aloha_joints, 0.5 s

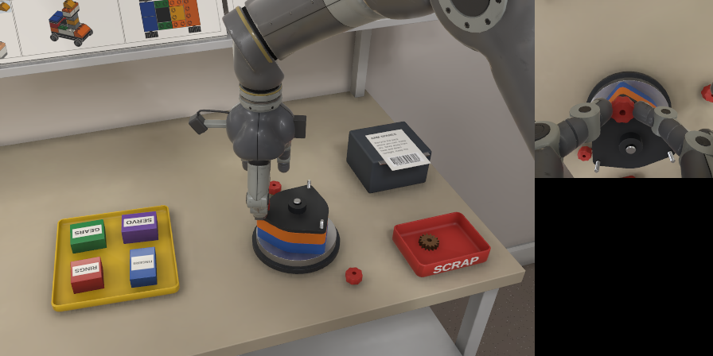R joints -37 34 -13 90 -10 66 18, 589 275 906, 1 0 -100, 97 -25 1, 19, tips 0 -24 176, 30 95 176, 0 19 178, -30 95 176. Torso joints 682. Base. Camera -134 397 1514, 78 -14 -61, -18 -98 0
[-0.646, 0.594, -0.227, 1.579, -0.167, 1.150, 0.318, 0.12, 0.000, -0.024, 0.176, 0.030, 0.095, 0.176, 0.000, 0.019, 0.178, -0.030, 0.095, 0.176, 0.682, 0.000, 0.000, 0.000]

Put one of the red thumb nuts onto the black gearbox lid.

[-0.658, 0.600, -0.242, 1.575, -0.156, 1.157, 0.387, 0.03, 0.000, -0.016, 0.173, 0.030, 0.094, 0.176, 0.000, 0.008, 0.174, -0.030, 0.094, 0.176, 0.682, 0.000, 0.000, 0.000]
